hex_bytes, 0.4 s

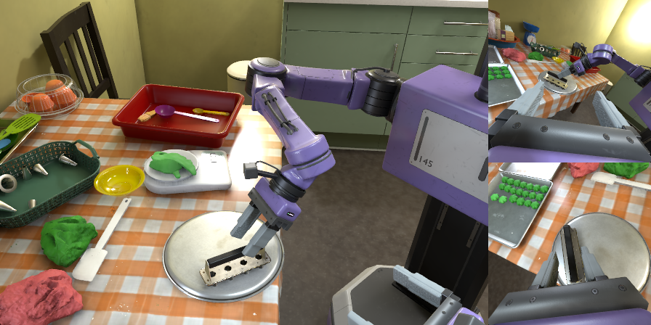R 5 620 600, -57 77 -28, -44 0 90, 44. L 198 522 392, -62 13 77, 75 -18 64, 94. Camera 712, 0 58 81, 100 -1 0

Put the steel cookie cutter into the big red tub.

7F27FE98D80080080086E8008037FD800800800000
